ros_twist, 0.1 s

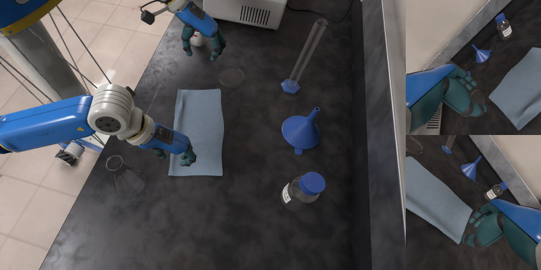R 648 -238 83, -4 -7 -100, 95 31 -6, 35, tips 16 23 124, 22 72 126, 3 72 125. L 603 37 169, 0 0 -100, -97 -24 0, 50, tips 15 -14 124, 21 -79 126, 4 -80 125. Camera 813 -440 658, -19 44 -88, 91 41 1

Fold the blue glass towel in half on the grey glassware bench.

right_twist: {linear: {x: 0.065, y: 0.037, z: 0.174}, angular: {x: 0.13, y: -0.08, z: -0.15}}
right_gripper: {position: 0.044}
right_thumb: {thumb_x: 0.000, thumb_y: 0.000, thumb_z: 0.000}
right_index: {index_x: 0.000, index_y: 0.000, index_z: 0.000}
right_middle: {middle_x: 0.000, middle_y: 0.000, middle_z: 0.000}
left_twist: {linear: {x: 0.000, y: 0.000, z: 0.000}, angular: {x: 0.00, y: 0.00, z: 0.00}}
left_gripper: {position: 0.050}
left_thumb: {thumb_x: 0.000, thumb_y: 0.000, thumb_z: 0.000}
left_index: {index_x: 0.000, index_y: 0.000, index_z: 0.000}
left_middle: {middle_x: 0.000, middle_y: 0.000, middle_z: 0.000}
